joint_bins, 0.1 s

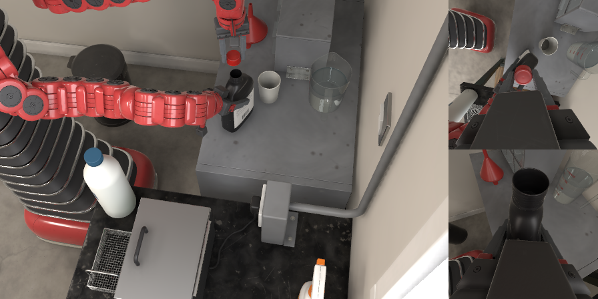R joints 35 10 -30 18 -5 -32 -70, 682 19 120, 33 67 -67, 89 -45 -1, 56. L joints -51 34 25 4 -10 -37 108, 674 47 263, 0 0 -100, 94 35 0, 39. Torso joints 815. Camera 855 -813 1351, -13 47 -88, 98 18 -5

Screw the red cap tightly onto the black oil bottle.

128 128 128 128 128 128 128 160 129 128 127 128 128 128 135 105 128
